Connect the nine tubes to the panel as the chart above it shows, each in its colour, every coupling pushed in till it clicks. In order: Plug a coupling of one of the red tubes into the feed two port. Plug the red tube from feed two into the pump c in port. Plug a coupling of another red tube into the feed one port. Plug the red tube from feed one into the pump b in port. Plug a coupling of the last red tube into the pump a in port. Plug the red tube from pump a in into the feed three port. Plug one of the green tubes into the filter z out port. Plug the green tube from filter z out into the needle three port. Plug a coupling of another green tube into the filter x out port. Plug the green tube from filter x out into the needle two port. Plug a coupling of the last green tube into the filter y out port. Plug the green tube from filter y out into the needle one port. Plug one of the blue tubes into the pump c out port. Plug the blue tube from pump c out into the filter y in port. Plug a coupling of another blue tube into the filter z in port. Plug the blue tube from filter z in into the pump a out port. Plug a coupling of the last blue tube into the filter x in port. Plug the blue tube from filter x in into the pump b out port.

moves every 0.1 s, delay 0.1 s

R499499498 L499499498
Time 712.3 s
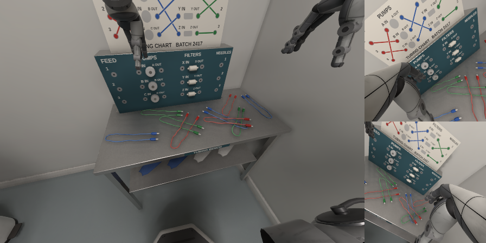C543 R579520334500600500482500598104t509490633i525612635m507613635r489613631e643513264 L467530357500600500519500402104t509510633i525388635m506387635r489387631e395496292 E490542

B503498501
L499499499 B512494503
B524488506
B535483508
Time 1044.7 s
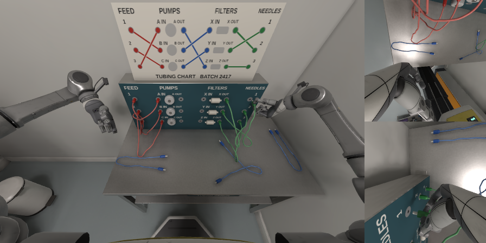C547 R597604382423521560526597500002t518538621i519563623m507549568r489547560e641593269 L433589325565499424499400500017t516473622i517426623m507453580r489456572e361563285 E500546

Rt501511497i502488495
Rt501511497i502488494
Rt501511497
Rm500499501
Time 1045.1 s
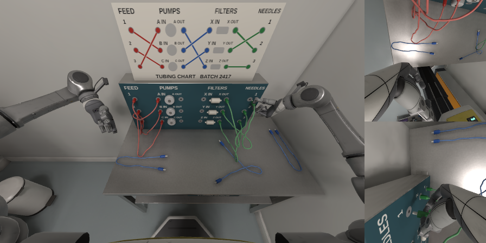C547 R597604382423521561526597500003t517537622i519563624m507549567r489547559e641593270 L433589326565499424499400500017t516473622i517426623m507453580r489456572e361563286 E500546

hold
hold
hold
hold
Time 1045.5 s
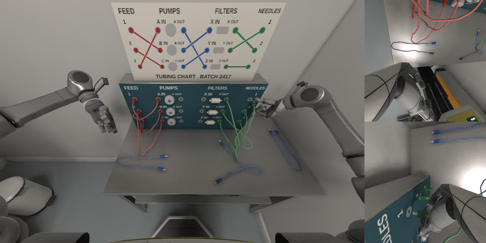C547 R597604382423521561526597500003t517537622i519563624m507548568r489547559e641593269 L433589326565499424499400500017t516473622i517426623m507453580r489456572e361563286 E500546

hold
hold
hold
hold
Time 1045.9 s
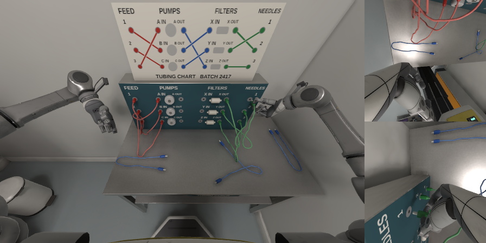C547 R597604382423521561526597500003t517537622i519563624m507548568r489547559e641593269 L433589326565499424499400500017t516473622i517426623m507453580r489456572e361563285 E500546

hold
hold
R500500502497497500500
R500500505495495500500
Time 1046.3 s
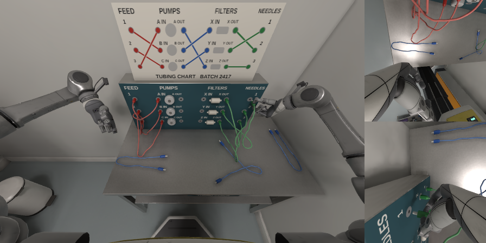C547 R597604383423522559526597499003t517537622i519563624m507548568r489547559e641593271 L433589326565499424499400500017t516473622i517426623m507453580r489456572e361563286 E500546

R499500507495495500500
R498500508496496500500
R498499507
R499498507
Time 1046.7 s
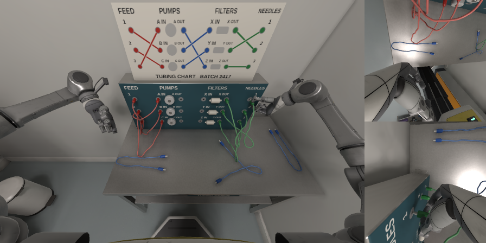C547 R596605386419525553526596495003t517537622i519563624m507548568r489547559e638591277 L433589325565499424499400500017t516473622i517426623m507453580r489456572e361563285 E500546

R500498508
R500499510t502513495i503487493r500500501
R500500511t502516494i503484492
R500499511t502518493i503482490
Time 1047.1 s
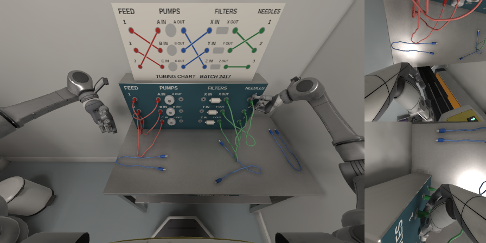C546 R596605390419525553526596495003t517537622i519563624m507548568r489547560e637590281 L433589326565500424499400500017t516473622i517426623m507453580r489456572e361563286 E500546

Rt503520492i504480489
Rt503523491i504478487
R500499497t503525489i504476485
R499500492t503525489
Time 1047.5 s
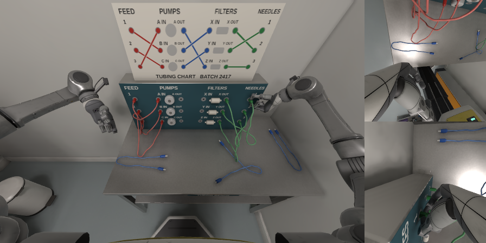C546 R596605391419525554526596495002t518537622i519562623m507548568r489547560e636590282 L433589326565499424499400500017t516473622i517426623m507453580r489456572e361563286 E500546

R499500492t503523490i504478487
Rt503524490i504478486
Rt503525489i504477485
Rt503525489
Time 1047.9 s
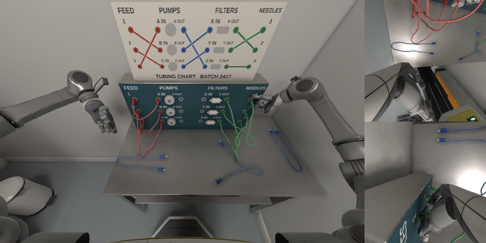C547 R596605389419525554526596495002t517537622i520562623m507548568r489547560e637590279 L433589325565499424499400500017t516473622i517426623m507453580r489456572e360562285 E500546

Rt503525489
Rt503525489
Rt503525489
Rt503525489
Rt503525489
R500499496t503525489
R500499498t504525489
R500499501t504525489
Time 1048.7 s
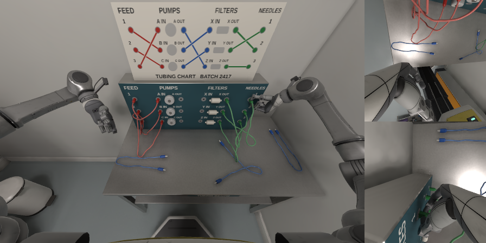C547 R596605389419525554526596495002t517537622i520562623m507548568r489547560e637590279 L433589325565499424499400500017t516473622i517426623m507453580r489456572e360562285 E500546

R500499504t504525489
R500500506t504522491i504479488
R500500507t503524490i504478487
R500500507t504525489i505477486
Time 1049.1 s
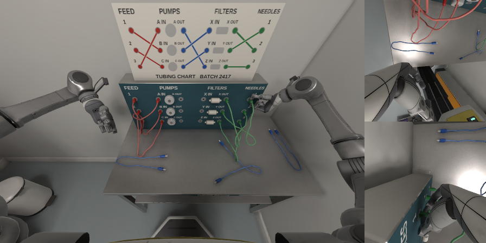C546 R596605391419525553526596495002t518537622i519562623m507548568r489547560e637590282 L433589326565500424499400500017t516473622i517426623m507453580r489456572e361563286 E500546

Rt504525489
R500500503t504525489
R500500499t503525490
R500500498t503525490
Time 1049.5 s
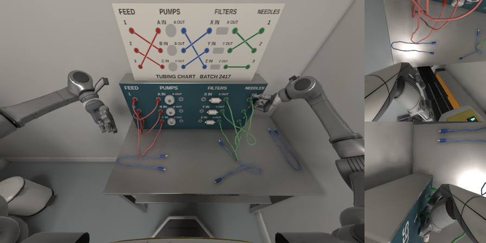C546 R596605392419525554526596495002t518537621i519562623m507548568r489547560e636590283 L433589326565499424499400500017t516473622i517426623m507453580r489456572e361563287 E500546

Rt503525489
R499500499t503525489
Rt503525489
Rt503524490
Rt501512496i502489494
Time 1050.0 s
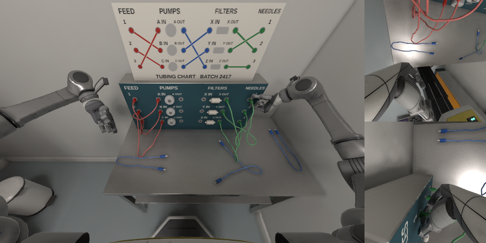C547 R596605390419525554526596495003t517536622i519562623m507548568r489547560e637590281 L433589326565499424499400500017t516473622i517426623m507453580r489456572e361563286 E500546

Rt500500499i500499500
Rt500499500i500501500
hold
Rt500501500i500501500
Rt500499500i500501500
Rt499496500i499506500m500500501r500499501
Rt499491500i499511500m500499506r500498505
Ri499508500r500497507
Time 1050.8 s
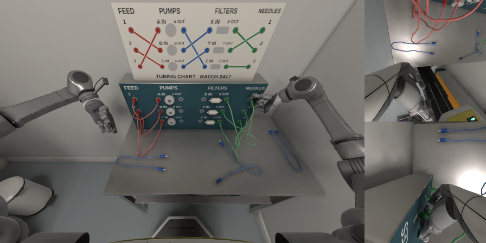C547 R596605390419525554526596495010t517532622i518568623m507548568r489546561e637590281 L433589326565499424499400500017t516473622i517426623m507453580r489456572e361563285 E500546

Rt499497500m499500506r500498507
Rt500501500m499500506r500499505
Rm500499506r500500504
R502498497
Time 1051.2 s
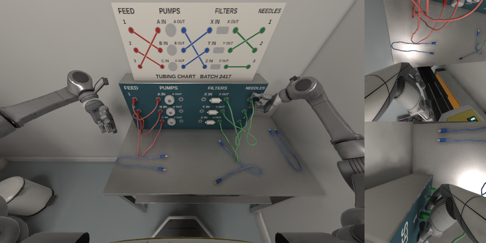C547 R596605390419525554526596495017t516527622i518574623m506547577r489544569e637590281 L433589325565499424499400500017t516473622i517426623m507453580r489456572e361563285 E500546

R504497494m500500502
R509496486
R515494476e509501482
R520491464502501500500
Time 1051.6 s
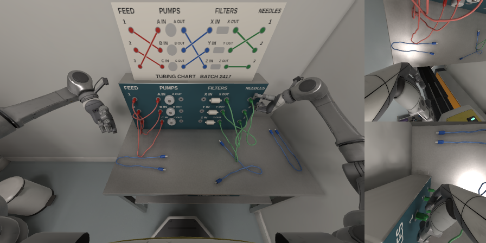C547 R599604387419525554526596495017t516528622i518574623m507547580r489544571e638589278 L433589325565499424499400500017t516473622i517426623m507453580r489456572e361563285 E500546

R524488454505502500500
R523487446511503500500
R519487441516504498500e513511426
R508494439520503495500e503520421
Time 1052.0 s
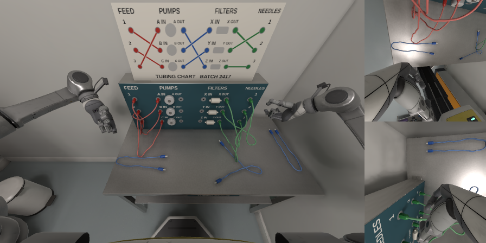C547 R609599365423518561528596507017t516528622i518574623m507547580r489544571e648591250 L433589326565499424499400500017t516473622i517426623m507453580r489456572e360563285 E500546

R495504439522501491500e492527419
R481514442523499486500e482531425
R470520448522496483500
R462526454521494482500
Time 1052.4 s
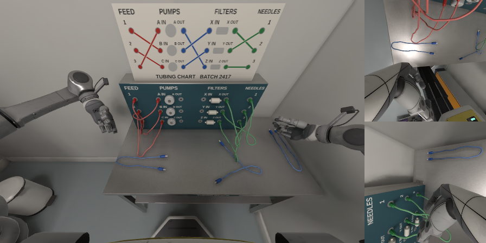C546 R605602344425512565542585532017t516528622i518574623m507547580r489544571e645599225 L433589326565499424499400500017t516473622i517426623m507453580r489456572e361563286 E500546

R458530458519492481500
R456533462518490480500
R455534465517487478500
R456535469515484477500
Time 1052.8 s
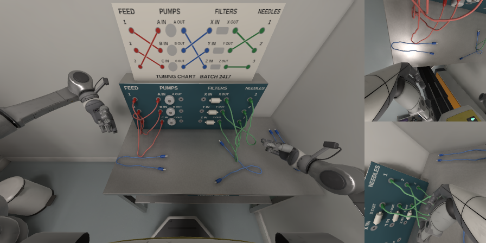C546 R588615327421517559557558559017t516528622i518574623m507547580r489544571e632610201 L433589326565499424499400500017t516473622i517426623m507453580r489456572e361563286 E500546

R457536472514482477500
R460534475513480477500e510483493
R466531479511478478500e528472509
R472528484508476479500e543462530
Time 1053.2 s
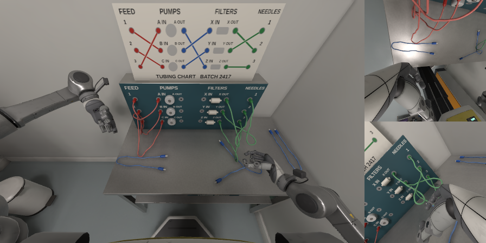C546 R570630315416534543552524582017t516528622i518574623m507547580r489544571e628609192 L433589326565499424499400500017t516473622i517426623m507453580r489456572e361563287 E500546

R478526488507474480500e549455548
R482522491506473481500e551446566
R486519494505473482500e549436584
R491515496503476485500
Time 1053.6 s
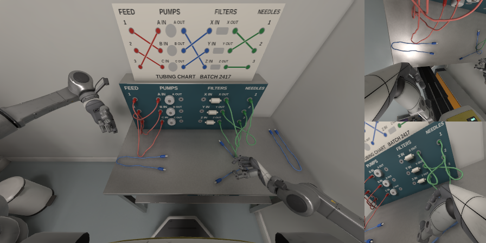C546 R560642309418555517522503598017t516528622i518574623m507547580r489544571e645593208 L433589326565499424499400500017t516473622i517426623m507453580r489456572e361563287 E500546

R498511498501481489500
R503506500500485492500
R504504500500486493500
R503504500500486493500
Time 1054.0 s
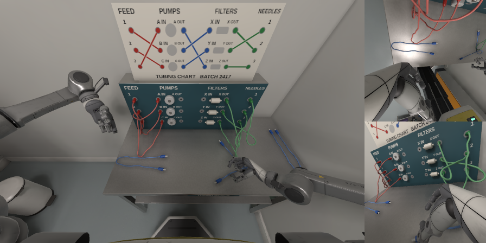C547 R558647307425566498495498600017t516528622i518574623m507547580r489544571e656568242 L433589326565499424499400500017t516473622i517426623m507453580r489456572e361563286 E500546

R502504501500485493500
R502505502500484492500
R501506502500484492500
R501511502500484492500
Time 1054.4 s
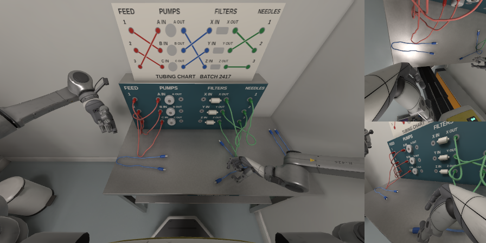C547 R559649307433572483473498596017t516528622i518574623m507547580r489544571e653555262 L433589326565499424499400500017t516473622i517426623m507453580r489456572e361563286 E500546

R501518502501486492500
R502522502500490494500e485499538
R502520501500495496500e489505525
R501513501500498498500
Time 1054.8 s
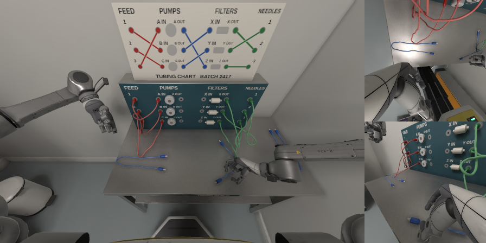C547 R559657306443577472456500590017t516528622i518574623m507547580r489544571e648551278 L433589326565499424499400500017t516473622i517426623m507453580r489456572e361563286 E500546

R500506500
hold
hold
hold
R494502498500500501500
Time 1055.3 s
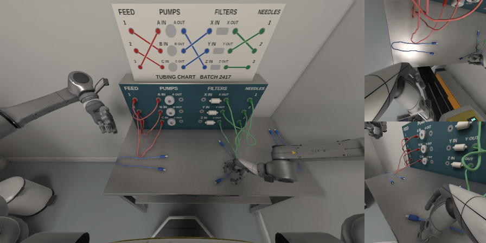C547 R559660307444578472455500589017t516528622i518574623m507547580r489544571e646553281 L433589326565499424499400500017t516473622i517426623m507453580r489456572e361563286 E500546

R487505496
R480509494499500502500
R477512493499500502500
R483517495
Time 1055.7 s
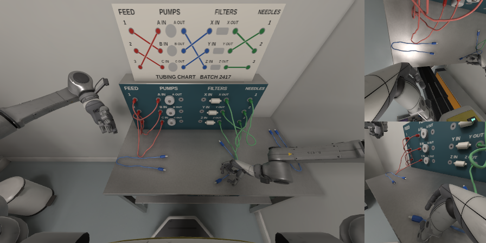C547 R555663305443577471455500589017t516528622i518574623m507547580r489544571e646558281 L433589326565499424499400500017t516473622i517426623m507453580r489456572e361563286 E500546

R492520497
R497516498
R499510498
R500504499
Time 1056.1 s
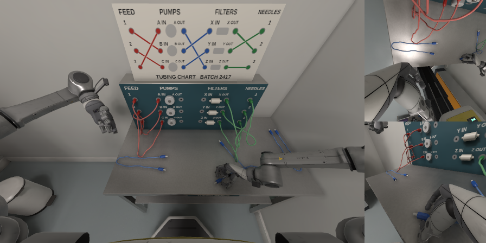C547 R550670304442576471455500589017t516528622i518574623m507547580r489544571e644568282 L433589326565499424499400500017t516473622i517426623m507453580r489456572e361563286 E500546

hold
R501501500500500500500t500500501
hold
hold
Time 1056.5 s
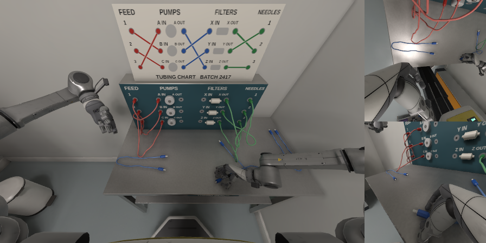C547 R550671304442576471455500589016t516528621i518574623m507547580r489544571e644569282 L433589326565499424499400500017t516473622i517426623m507453580r489456572e361563286 E500546

Rt500501501i500499501
Rt500504501i500496501
Ri500495500
Rt501505500i501495500
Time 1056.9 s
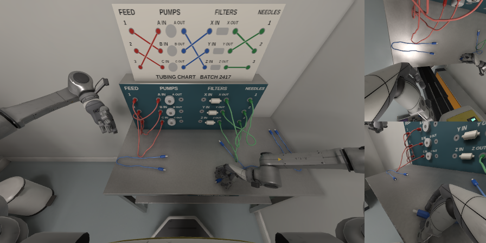C547 R550671304442576471455500589015t516529622i518573624m507547580r489544571e644569282 L433589326565499424499400500017t516473622i517426623m507453580r489456572e361563286 E500546

Rt501505500i501495500
R500501499i501495500
Rt501504501i500495500
Rt501504501i500495500
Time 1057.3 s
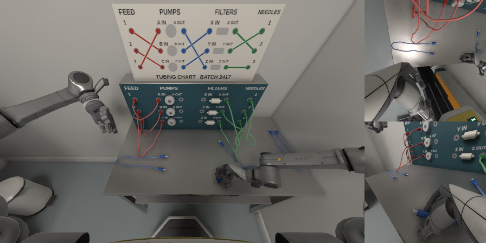C547 R550671304442576471455500589005t517535622i519566624m507547580r489544571e644569282 L433589326565499424499400500017t516473622i517426623m507453580r489456572e361563286 E500546

Rt500503499i500496498
Rt501514495i502485493m500500497r500500498
Rt503523490i505477486r500500497
Rt503526489i506475485m500500496r500500497
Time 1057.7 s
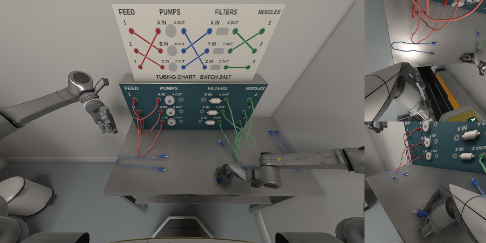C547 R550671304442576471455500589002t517537622i519563623m507547578r489544570e644569282 L433589326565499424499400500017t516473622i517426623m507453580r489456572e361563286 E500546

Rt503525489i505476485m500500497r500500497
Rt502525490m500500497r500500497
R500499499t502524490m500500497r500500497
R499496499t503524490m500500497r500501497
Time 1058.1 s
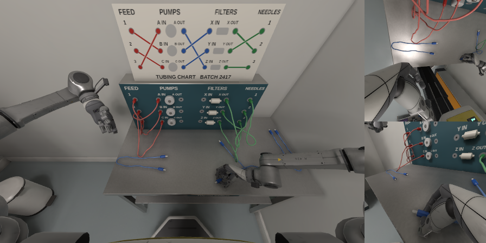C547 R550671304442576471455500589001t518538621i519562623m507547575r489544567e644569282 L433589326565499424499400500017t516473622i517426623m507453580r489456572e361563286 E500546

R496493499500501500500t502522491i504478487m500500497r500501497
R486487499500503500500t502517494i503483491m500500497r500501497
R475483497500505500500t501511497i502488495m500500497r500501497
R463481496501506500500t501511497m500500497
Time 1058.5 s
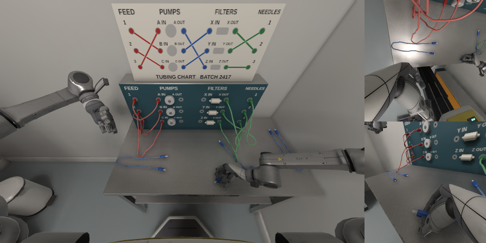C547 R547668304442576472457501590001t518537621i519563623m507547571r489545563e645569280 L433589326565499424499400500017t516473622i517426623m507453580r489456572e361563285 E500546

R456479496501508500500t501514495i503486493m500501498r500501498
R454475497498509500500t502516494i503483491
R455470500496510501500t502519493i503481489m500501499e485549485
R454463504492511504500t502521491i500479487m500501500e480540503
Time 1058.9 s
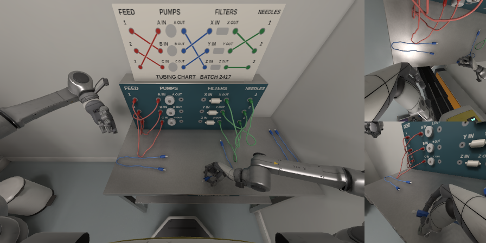C547 R530660303440576476466502594002t518538622i523563624m507548568r489546560e645588267 L433589326565499424499400500017t516473622i517426623m507453580r489456572e361563286 E500546

R456457506489511505500t503523490i499477485e476534515
R458453506487510506500t503525489i504476485
R462451506486510506500t503525489
R473446506484509507500t503524489
